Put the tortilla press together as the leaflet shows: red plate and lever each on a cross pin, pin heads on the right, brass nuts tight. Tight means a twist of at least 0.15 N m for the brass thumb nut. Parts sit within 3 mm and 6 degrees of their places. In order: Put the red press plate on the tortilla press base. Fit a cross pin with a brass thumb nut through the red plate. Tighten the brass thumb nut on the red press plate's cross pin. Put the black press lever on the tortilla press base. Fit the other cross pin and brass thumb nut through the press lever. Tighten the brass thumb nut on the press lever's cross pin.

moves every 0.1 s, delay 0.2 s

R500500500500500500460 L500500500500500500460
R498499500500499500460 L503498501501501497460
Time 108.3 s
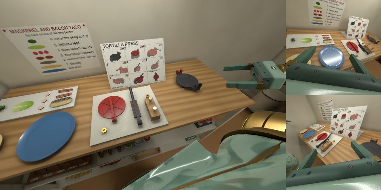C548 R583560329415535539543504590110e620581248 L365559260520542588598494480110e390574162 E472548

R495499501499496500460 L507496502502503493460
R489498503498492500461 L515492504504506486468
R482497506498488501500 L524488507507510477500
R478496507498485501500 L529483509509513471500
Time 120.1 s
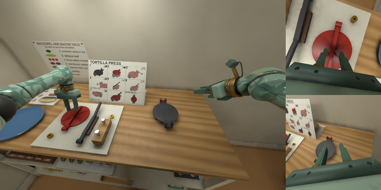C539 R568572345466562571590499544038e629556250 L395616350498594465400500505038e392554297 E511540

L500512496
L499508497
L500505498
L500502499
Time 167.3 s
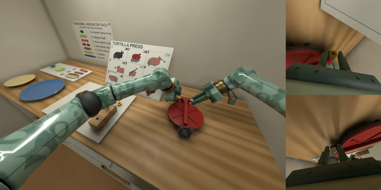C539 R569594347438576517467494406026e613553268 L553593353559576525529450582031e453561310 E511540

R501497502536500488500 L500500498479500508500
R501497501529500490500 L501500498483500506500
R500497500519500494474 L501500498490500504469
R499499500503500499500 L500500500499500501500
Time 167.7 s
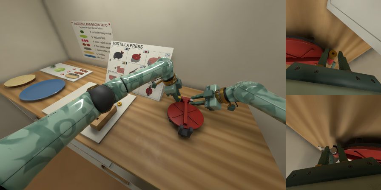C539 R569594349451568555471547417026e624558253 L553594353550587500533481592031e466553309 E511540

R499500499489500504500 L499500501507500498500
R498501499476500509500 L498500502514500495500
R498502498467500512500 L499500502519500493500
R499501497463501513500 L499500501521500493500
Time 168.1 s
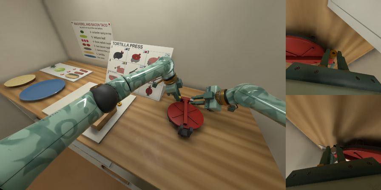C539 R569594348450568554471545416019e625559251 L553594353550586501533479592024e470552308 E511540

R499500497464501512500 L499500501521500493500
R499499498471501509500 L499499501516501494500
R499499499482501506510 L499499500510501496510
R500500500497501501507 L499499499502500499507
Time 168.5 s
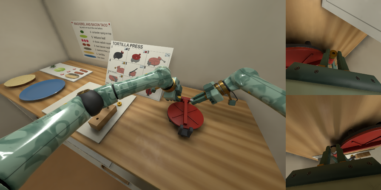C539 R569594347437576515468491406019e615554266 L553593353559576527528449581024e455559310 E511540

R500500500511501496500 L498499499493500502500
R501500501524500491500 L499499499486500505500
R501499502533500488500 L499499498481501507500
R501498502537501487500 L499500498479501508500
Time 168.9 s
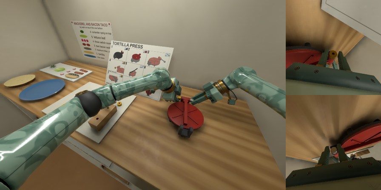C539 R569594347438576517467494406026e613554268 L553593353559577525529451582031e453561310 E511540

R501497502537500488500 L500500498479500508500
R501497501529499491500 L501500498483500506500
R500498500520500494500 L501500498489500504500
R500499500510500497500 L500500499495499502500
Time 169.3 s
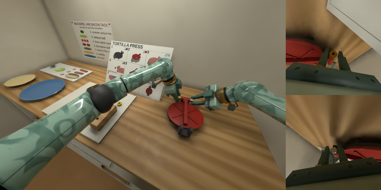C539 R569594349451568555472548417026e624559253 L553594353550587500533481592031e466553309 E511540

R499499500503500499500
L500499500500500500500
hold
R500499499
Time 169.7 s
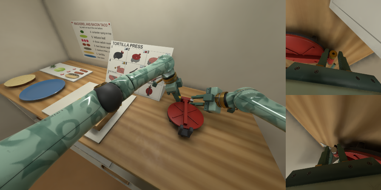C539 R569594349454562564474559424026e626562248 L553594352548588493533489594031e474550306 E511540

hold
hold
hold
R501500499493500503474 L499499500504500499469
R501500498484500506500 L499499500509500497500
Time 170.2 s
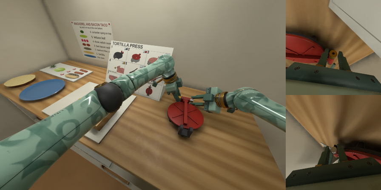C539 R569594349454562564474559424026e626562248 L553594352548588493534489594031e475549306 E511540

R499501498475500508500 L499500501515499495500
R499501498468500511500 L498500501519499494500e461514510
R498501497464500512500 L498500501521500493500
R498500497464500512500 L499499501521501493500
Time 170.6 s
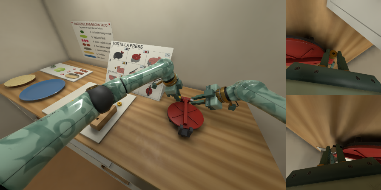C539 R569594348447572544469532410019e624559254 L553594353552585509532471590024e466554309 E511540

R499499498472501509500 L499499501516501494500
R499499498482501506510 L499499500510501496510
R499500499497501501507e497495504 L499499499502501499507
R500500501511501495500 L498499499494501502500
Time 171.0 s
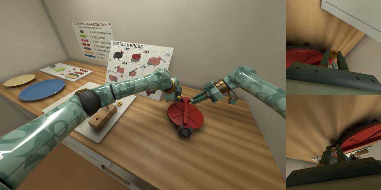C539 R569594347434575509468483407019e612554269 L553593353560574530527445579024e453559311 E511540

R502500501524500491500 L498498498486500505500
R502499502533500489500 L499499498480500507500
R502498502537500488500 L500500499478500508500
R501497502537500488500 L500500498479500508500
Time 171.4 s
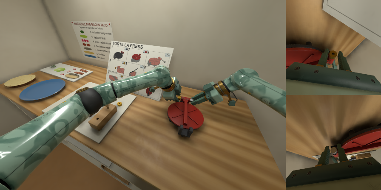C539 R569595348441576525468506406026e616554265 L553593353557580520530457585031e455558311 E511540

R500497501529500490500 L501499498484500506500
R499498500519500494474 L501500498490500503469
R499499500504500500500 L500501500498500501500
R499500499489500504500 L499500501507500498500
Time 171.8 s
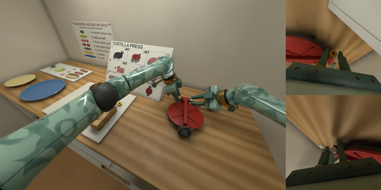C539 R569594349452565559473553420026e625560251 L553594353549587497533485593031e470551308 E511540

R499501498476500508500 L499500502515500495500
R498501498467501511500 L499499502519499493500
R498501497463501512500 L499499501521499493500
R498501497465501512500 L500499501521500493500
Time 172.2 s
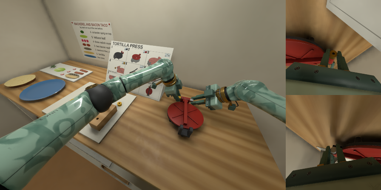C539 R569594348447572544470532410019e624558254 L553594353553585508532471590023e465553309 E511540

R499500498472501509500 L500499500516501494500e479508502
R499499499482501506510 L500499500510501496510
R499500500497501501507 L499499499502501499507
R500500501512501495500 L499499498493501502500
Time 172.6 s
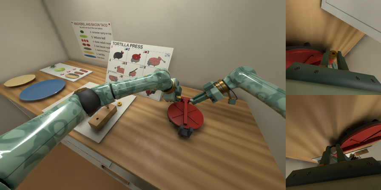C539 R569594347434575509468483407019e612554269 L553593353560574531527445579023e453558311 E511540

R502500501524501491500 L499499498485500505500
R502499502533500489500 L499499499480500507500
R502499502536500488500 L499500498479501508500
R501498502536500488500 L500499498480500507500
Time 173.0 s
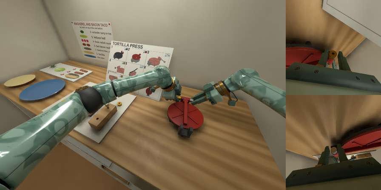C539 R569594348441576526467507406026e616555265 L553593353557580520530458586030e455556311 E511540

R500497501529500490500 L501500498483500506500
R500497500519500494474 L501500498489500504470
R500499500504500499500 L500500499499500501500
R499501499489500504500 L499500501507500498500
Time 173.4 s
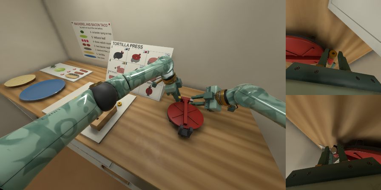C539 R569594349452565559473553420025e625561251 L553594353549587496533486593030e469550308 E511540

R498502498475500508500 L499500502514500495500
R498502498467501511500 L499500502520499493500
R498502498464501512500 L499499502522499493500
R498501497465501512500 L499499501520500493500
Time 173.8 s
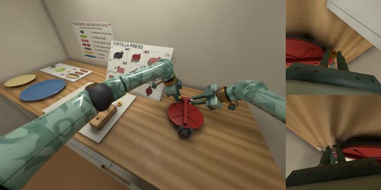C539 R569594348447572544470532410019e623559254 L553594353553585508532471590023e465552309 E511540

R498500498472501509500 L499499501516501494500
R498500499481500506510 L499499500510501496510e487504501
R499500499497500500507 L499499500501501499507
R500500501512501495500e516500486 L499499499493501502500
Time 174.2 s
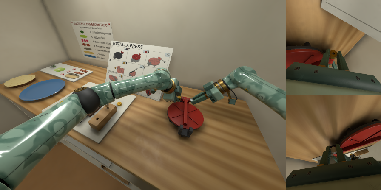C539 R569594347434575509468483407020e612554269 L553593353560574531527445579023e452557311 E511540

R502500501524501492500 L499499498486500505500
R502499502532500489500 L498499499481500507500
R502498502536500488500 L500499498479500508500
R501498502536500488500 L500500498479500507500
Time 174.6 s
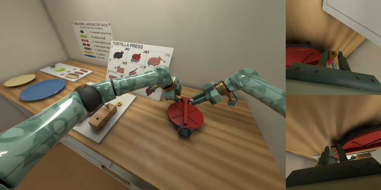C539 R569595348441576526468506406026e616555265 L553593353557580520530457585030e454555311 E511540

R501497501529500491500 L501500498483500505500
R500497500521500494500 L501500498489500504500
R499498500511500497500e505501491 L500500499495500503500
L499500499498500501500
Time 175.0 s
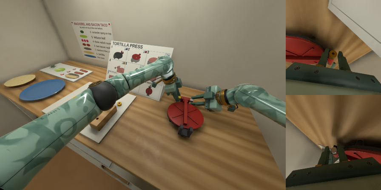C539 R569594349452565559473553420026e625560251 L553593353549587496533486593030e469550308 E511540

hold
hold
hold
hold
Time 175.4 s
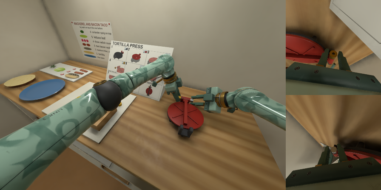C539 R569593349453562563474558423026e626560248 L553594352548588493533489594030e474548306 E511540

hold
R500500499493501502474 L500499500505500499470
R500501498485501505500 L501499501510500497500
R499501498476500508500 L500500501515500495500
R499501497467500511500 L500500501519500493500
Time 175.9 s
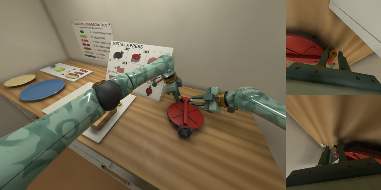C539 R569594349453564561472555421019e626560249 L553593353548588496533486593028e471549307 E511540

R498501497464500512500 L500500501521500492500
R498500497465500512500 L499500501520500493500e471508505
R498500498472501509500 L500499501516501494500
R498500499482501505510 L500499500510501496510
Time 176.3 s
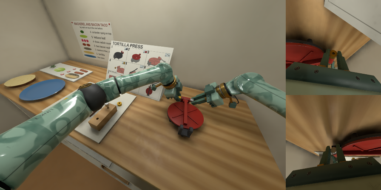C539 R569594347441576528468510406019e619555261 L553593353556580519530458586023e457554311 E511540

R499500500497501501507 L499499499501501499507
R500500501511501496500 L499500499493501503500
R502500501524501491500 L499499498486500506500
R502499502533500488500 L499499498481500507500
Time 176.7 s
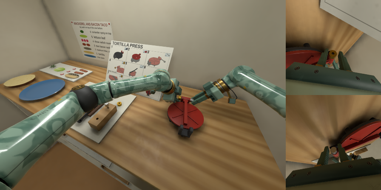C539 R569594347434575508468482407026e611553270 L553593353561573531527444578030e451556311 E511540

R501499502537500487500e528510462 L499499498478500507500
R501498502536500488500 L500499498479500507500
R500497501529500491500 L501500498484500506500
R500498500519500494474 L501500498489500504470
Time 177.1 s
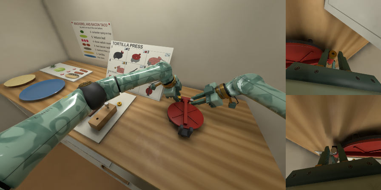C539 R569594348447574542469528409026e622557257 L553593353553584510532469590030e461551311 E511540

R500499499504500499500 L500500500498500501500
R499500499489500504500 L500500501507500498500
R498501499476500508500 L499500502515499495500
R498502498467500512500 L499500502520499493500
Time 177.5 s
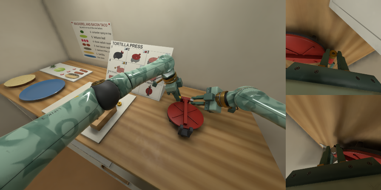C539 R569594348453564561472555421019e626560249 L553593352548587496534486593024e471548307 E511540

R498502497463500513500 L499500502521500493500
R498501497464501512500 L500500501520501493500
R498500498472501509500 L500499501516501494500
R498500499482500506510 L500499500511501496510e487503501
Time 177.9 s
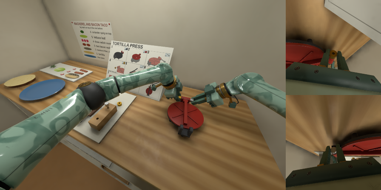C539 R569594347441576528468510406018e619555262 L553593353556581520530458586024e457553311 E511540

R499500500497500501507 L499499500502500499507
R500500500511501495500 L499500498493500502500
R501500500524501491500 L499499498485500505500
R501499502533500489500 L499498499480500507500
